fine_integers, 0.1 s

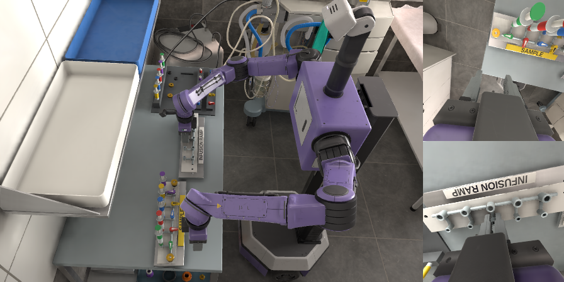R 562 -42 58, 0 1 -100, -1 100 1, 11. L 500 440 162, 0 0 -100, 5 -100 0, 50. Camera 496 864 1159, -3 -63 -78, -100 0 4
56183,-4175,5753,-146,31412,112,1108,50033,43980,16246,-31391,-759,-63,4987

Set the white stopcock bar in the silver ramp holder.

56195,-4161,4538,-150,31400,113,0,50028,43985,16270,-31393,-761,-68,4987
